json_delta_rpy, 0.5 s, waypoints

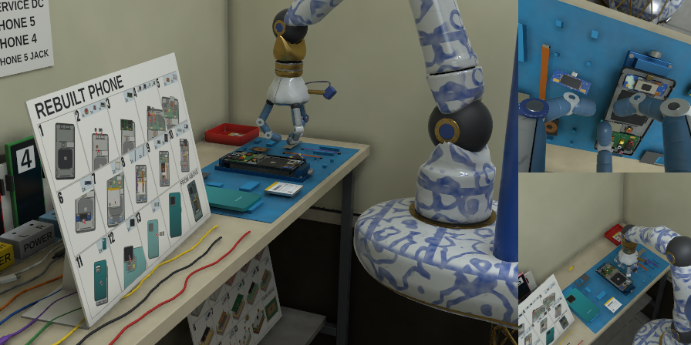R 443 -103 59, 1 0 -100, 24 97 0, 23, tips 0 -20 132, 17 10 132, -17 10 132. Base. Camera -145 1287 477, 41 -86 -31, -90 -43 0

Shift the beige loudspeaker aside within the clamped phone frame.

{"arm": {"position": {"x": -33.7, "y": 30.4, "z": -19.3}, "rotation": {"roll": 0.2, "pitch": 0.6, "yaw": 13.7}, "grip": 0.17, "thumb": {"thumb_x": 0.0, "thumb_y": 0.2, "thumb_z": 0.7}, "index": {"index_x": 0.1, "index_y": 0.2, "index_z": 0.0}, "middle": {"middle_x": -0.3, "middle_y": 0.1, "middle_z": 0.2}}, "base": {"forward": 0.2, "left": 0.0, "turn_left": 0.0}}
